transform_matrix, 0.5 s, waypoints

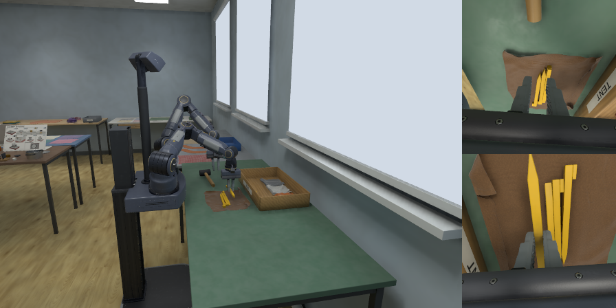R 438 -68 74, 0 0 -100, -100 -3 0, 11. L 382 136 140, 1 -39 -92, 100 1 0, 20. Base. Camera 144 -1588 688, 19 95 -25, 98 -19 0
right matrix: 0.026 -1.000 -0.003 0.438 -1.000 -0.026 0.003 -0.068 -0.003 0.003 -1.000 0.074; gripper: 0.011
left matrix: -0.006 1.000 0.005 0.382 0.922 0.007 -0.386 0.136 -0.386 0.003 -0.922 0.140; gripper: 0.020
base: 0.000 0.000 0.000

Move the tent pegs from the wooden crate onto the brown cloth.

right matrix: 0.010 -1.000 0.001 0.495 -1.000 -0.010 0.000 -0.061 0.000 -0.001 -1.000 0.104; gripper: 0.007
left matrix: -0.006 1.000 0.005 0.382 0.922 0.007 -0.386 0.136 -0.386 0.002 -0.922 0.140
